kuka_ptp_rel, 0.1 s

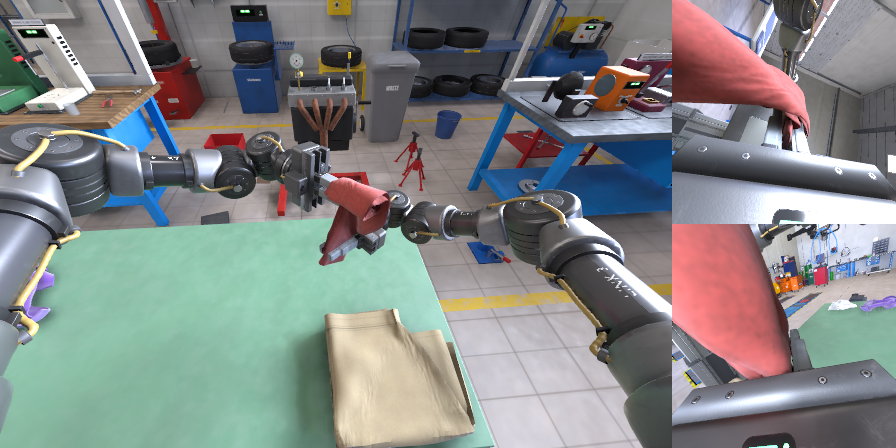R joints 78 17 -118 68 35 77 -88, 481 15 1076, -65 76 0, 76 65 -1, 18. L joints 95 23 -115 87 34 65 -157, 456 -26 1240, -64 -77 0, 13 -11 99, 7. Torso joints 809. Base. Head 0 45. Camera 132 0 1507, 71 0 -71, 0 -100 0

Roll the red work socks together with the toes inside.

R: GRIP(0.2)
L: GRIP(4.8)
